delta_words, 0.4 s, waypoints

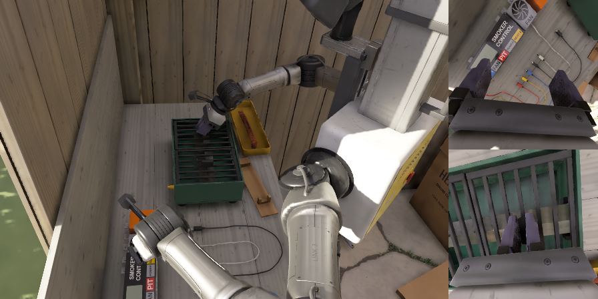R -26 833 1040, -53 85 -7, -13 0 99, 12. L -103 716 480, -14 89 44, 80 -16 58, 94. Base. Camera 965, 4 66 75, 100 -6 0

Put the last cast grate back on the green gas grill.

R left 1 away 1 tipaway 0 open 23 L right 0
